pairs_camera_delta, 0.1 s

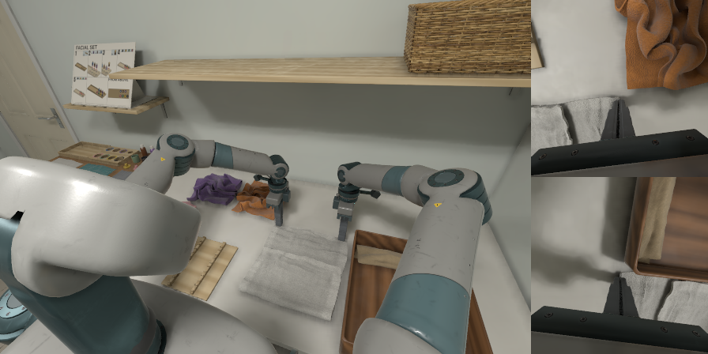R 283 220 924, 2 89 45, -37 43 -82, 3. L 56 182 1011, 6 84 54, 37 -52 77, 2. Base. Camera 1533, -7 -84 -54

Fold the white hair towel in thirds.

R: position x=-4 y=-21 z=-22 rotation rx=+0.2 ry=+0.3 rz=-0.5 grip=-1 | L: position x=-8 y=-19 z=-25 rotation rx=-1.5 ry=-0.2 rz=+0.5 grip=-1
